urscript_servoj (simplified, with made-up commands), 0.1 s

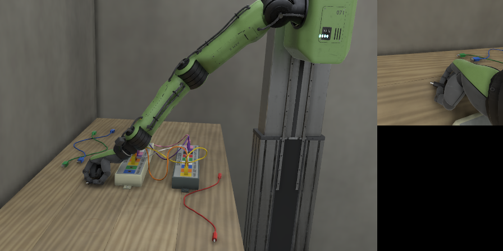R joints -23 48 38 -27 153, 107 -751 -1, 38 -32 -87, -63 -78 1, 0, tips 18 35 106, 19 57 107, 7 43 65, -10 41 58. Torso joints 888. Base. Camera 1293 -583 543, -96 12 -27, 11 99 4
servoj([-0.3948, 0.8316, 0.6702, -0.4729, 2.6773])
rq_move(255)
set_thumb([0.018, 0.035, 0.106])
set_index([0.019, 0.057, 0.107])
set_middle([0.007, 0.043, 0.065])
set_ring([-0.010, 0.041, 0.058])
set_torso([0.888])
set_base([0.000, 0.000, 0.0000])

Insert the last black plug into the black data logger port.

servoj([-0.5016, 0.8752, 0.7771, -0.4751, 2.6805])
set_thumb([0.019, 0.045, 0.101])
set_index([0.021, 0.047, 0.102])
set_middle([0.007, 0.044, 0.063])
set_ring([-0.010, 0.042, 0.056])
set_base([0.000, 0.000, 0.0006])
